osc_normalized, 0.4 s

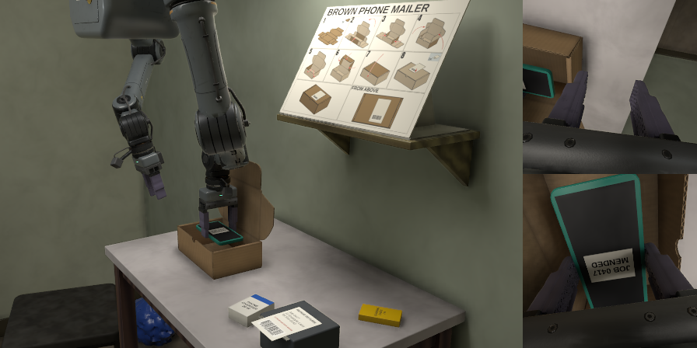R 231 2 85, 0 0 -100, -100 0 0, 75. L 126 189 162, 26 -8 -96, 1 100 -8, 50. Base. Camera -397 -1261 616, 50 83 -25, 86 -52 0

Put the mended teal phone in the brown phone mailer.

[0.001, -0.002, -0.326, 0.000, 0.000, 0.000, -0.53, 0.000, 0.000, 0.000, 0.000, 0.000, 0.000, -0.06, 0.000, 0.000, 0.000]
